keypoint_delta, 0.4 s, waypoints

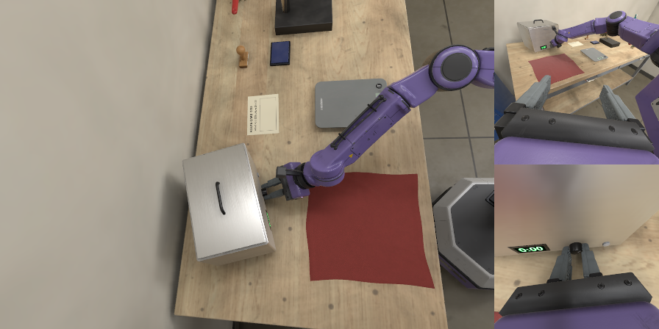R -115 902 266, -79 61 -7, -21 -16 96, 23. L 543 685 23, -74 32 59, 64 8 76, 94. Camera 937, -18 92 36, 98 19 0

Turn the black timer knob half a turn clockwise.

R494501526509486459512512442 L500500500
